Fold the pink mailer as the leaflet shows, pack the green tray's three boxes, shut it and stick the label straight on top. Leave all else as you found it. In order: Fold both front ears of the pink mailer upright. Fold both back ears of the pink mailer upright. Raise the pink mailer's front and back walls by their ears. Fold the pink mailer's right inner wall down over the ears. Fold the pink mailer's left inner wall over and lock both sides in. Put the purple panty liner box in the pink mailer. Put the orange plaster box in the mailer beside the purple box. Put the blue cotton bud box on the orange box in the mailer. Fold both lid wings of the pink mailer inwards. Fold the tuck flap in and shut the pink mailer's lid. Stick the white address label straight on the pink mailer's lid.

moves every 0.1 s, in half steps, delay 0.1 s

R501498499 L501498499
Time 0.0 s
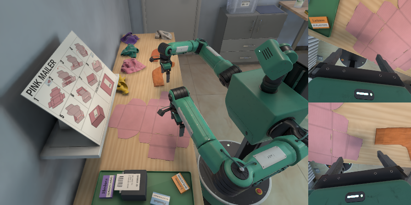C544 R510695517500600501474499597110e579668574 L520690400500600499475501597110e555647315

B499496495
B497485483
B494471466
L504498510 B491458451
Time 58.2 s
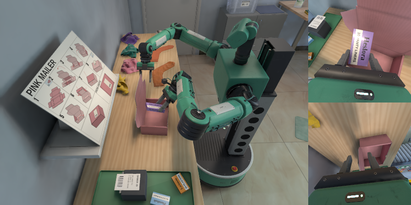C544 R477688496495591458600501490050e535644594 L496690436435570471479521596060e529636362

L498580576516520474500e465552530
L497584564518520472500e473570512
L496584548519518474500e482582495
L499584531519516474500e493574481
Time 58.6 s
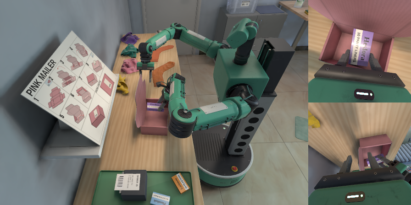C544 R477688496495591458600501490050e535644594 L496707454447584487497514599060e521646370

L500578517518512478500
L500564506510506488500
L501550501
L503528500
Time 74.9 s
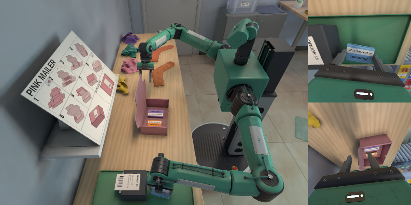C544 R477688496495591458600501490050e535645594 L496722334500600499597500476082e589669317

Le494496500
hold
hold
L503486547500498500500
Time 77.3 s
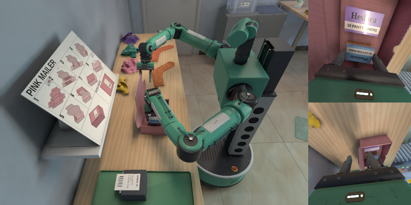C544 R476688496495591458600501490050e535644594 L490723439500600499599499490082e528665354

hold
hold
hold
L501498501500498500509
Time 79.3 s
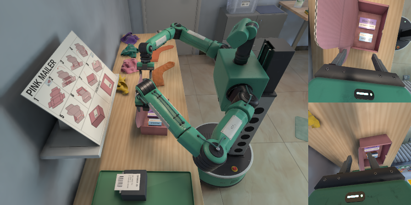C544 R477688496495591458600501490050e535644594 L482680421497596529599506490081e544655339

L440510457521500496500
L450546459517500495497
L471572464514500495500
L489564474509500497497e513524488
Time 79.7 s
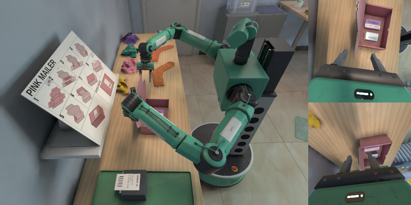C544 R476688496495591458600501490050e535644594 L469683410501590544599504490075e544660338

L500530489e506508494
L503504500500500500497
L503498503
L501498501500500500497
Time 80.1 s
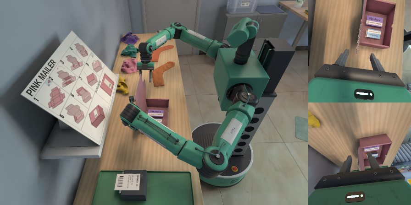C544 R477688496495591458600501490050e535644594 L468690407502588547599503490069e546663336

hold
L503498503500500500497
hold
L503496503500500500497
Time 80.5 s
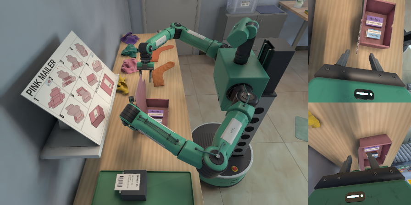C544 R477688496495591458600501490050e535644594 L468690407502588547599503490063e546663336

hold
L503498500499500501497
hold
L501498501500500500497
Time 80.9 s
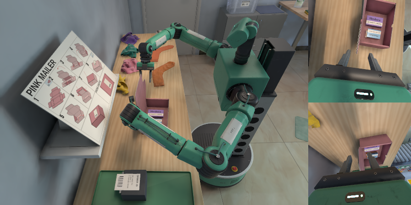C544 R477688496495591458600501490050e535644594 L468690407502588547599503490057e546663336

hold
R501498501500500500486 L503498503500500500482
R503506500499500501500 L501506507
R504520496498500504500 L501518513
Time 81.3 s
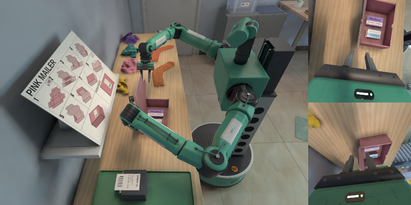C544 R476688496495591458600501490036e535644594 L468690407502588547599503490036e546663336

R504522496 L500520514
hold
L503498503
R504498502501500501482 L504496502500500500482
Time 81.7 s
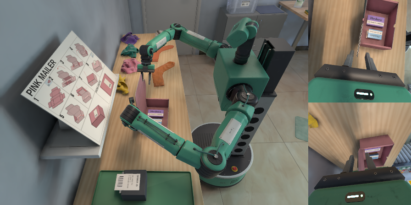C544 R477692495493590458599503490036e535645594 L468693409502588547599503490036e546664337

hold
hold
hold
R501498501500500500482 L503498503500500500482
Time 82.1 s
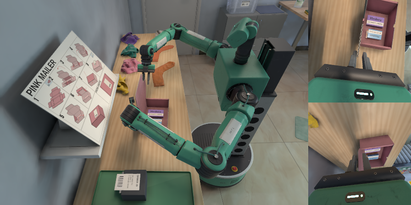C544 R477692495493591459599503490018e535645594 L468693409502588547599503490018e546664337

hold
hold
hold
R504498502499504501500 L504498502499498501500
R511498500498518504500 L510498502500484503500
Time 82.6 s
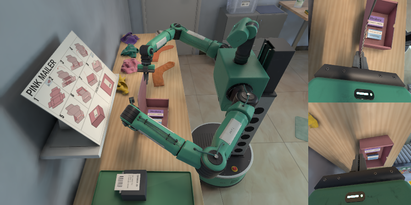C544 R477692495493591459599503490002e535645594 L468693409502588547600503491002e546664337

R518498499497530506500 L517498503501472504500
R521500496497536506500 L520498503501468504500
R520500495497538506500 L518500505503466503500
R516500493497538506500 L514500506503466503500
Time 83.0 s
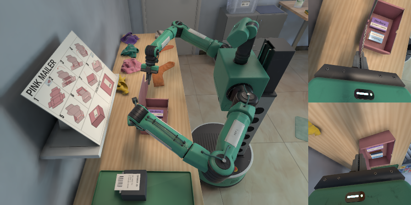C544 R480692494481590461595506468002e538642597 L471693409490587547599506511002e551665332

R513500493497538506500 L513500507504466504500
R512500492497538506500e505472490 L511502509504466504500
R512500492496536507500e503468483 L508502509504466504500e520494492
R510500490496536507500 L505502511504466504500
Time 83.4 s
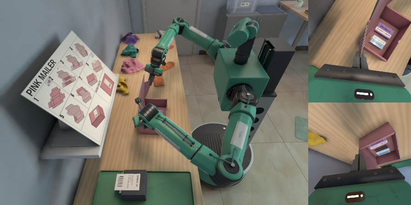C544 R483693492467588467581509442002e540636596 L473694410475586545593509536002e558666329

R507500487496538507500 L504502513504466504500
R505502487496536507500 L501502513504466504500
R505502487496536507500 L500502514504466504500
R502502487494538506500 L500504517506466503500
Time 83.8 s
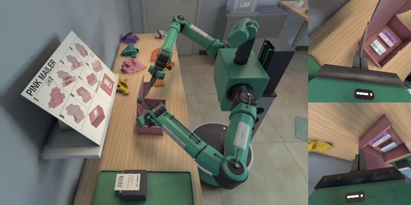C544 R484694490455586475562510422002e539630592 L474695413461583540580510559002e561665327

R500502486494536506500 L498504516506468503500
R499502487496536507500 L497504517506468503500
R498502486496538507500e483484453 L495504518507466504500
R496502484494538506500e483486453 L492504518507466504500
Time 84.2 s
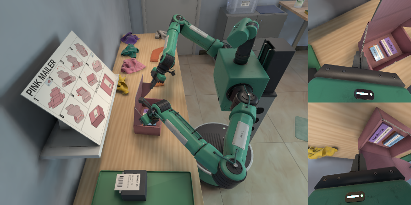C544 R484695487446583486538509408002e536627584 L473696416449580532563509577002e560665327

R495502486494536506500e483490453 L491504520507468504500
R493502487493536507500 L490504521507468504500
R492502486493536507500 L490504521508466503500
R491502484493536507500 L488504519508466503500
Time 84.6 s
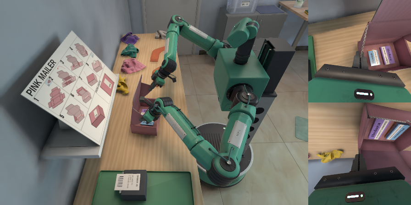C544 R483695484441581497514506401002e533624574 L471696420441577524545506589002e556665330

R491502484493536507500 L487506518508468506500
R489504486494536511500 L484510518511470512500
R490508487495534515500e486500444 L484514515511474517500e480512514
R492514488494530520500e489502445 L486520511511480523500e491518505
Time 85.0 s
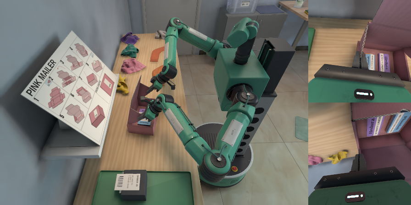C544 R480697479435575512484501401002e529624562 L468698424431571514520500598002e549666334

R493516490495526524500 L486524505511486529500
R497522494501516527500 L489528500509494533500
R501526499503506530500 L490528495508500534500
R504530502508500531500 L493530496506500536500
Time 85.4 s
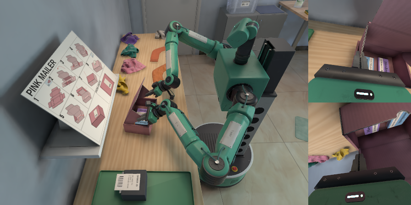C544 R478700477424562521470496405002e527625549 L466702426419557515514495599002e550671333

R506530503508500531500 L496530496506500536500
R506532503508500534500 L497530494505500534500
R507530502508500531500e490526446 L500526494505500531500
R506516503505500520500 L502516496502498520500
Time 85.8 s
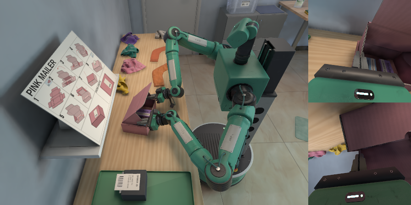C544 R478707477411539524472495404002e524629539 L465708425408534519518494598002e555680331

L502504496500498506500
R504498504499502501500
hold
hold
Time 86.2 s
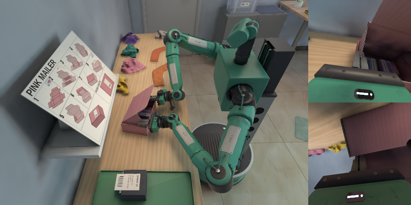C544 R478709477408531524473495404002e524631534 L465710425405526520520495598002e557683330

hold
R510496502499502501510
R540486490500502500500 L499500499499500499500
R569472476500500497510 L497500497496502501500
R559464477506490492500 L499498499496504501500
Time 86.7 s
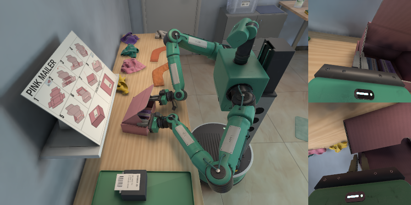C544 R484708475408531525473496404016e524630533 L465710425406526520520496598002e557683330

R533460488512478486500e521452519 L497498500496504501500
R520452495516474482500 L496498501496504501500
R519444493516472482506 L497498503496506501500
R514440492516472482500
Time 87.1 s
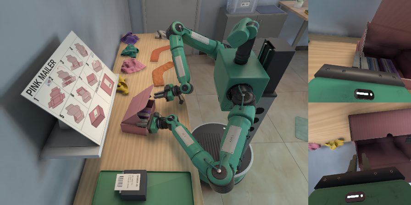C544 R491698472409539514488507401022e529621536 L464710424406526523523499597002e557682330

R512438492517474481515
R507440490517474481500e534454548
R505444490517474481517e533460543
R497448491519474482500e527470540
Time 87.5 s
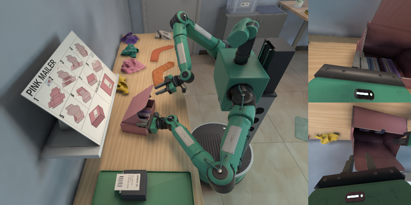C544 R493686470414551502510521403048e536610547 L464710424406526523524500597002e558682330

R495452491519474482516e522478537
R492458491519474482500e518486530
R487460493519474482514e513490526
R486464491519476482500
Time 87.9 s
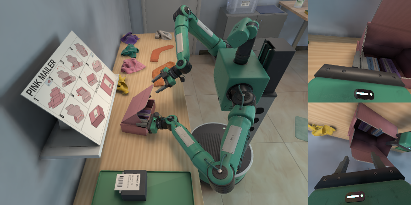C544 R491676468422563495531531410081e541604555 L464710424406526523524500597002e558682330

R485468493519476479505
R483472494519476479500
R482474492519476482500
R482478492519476482500
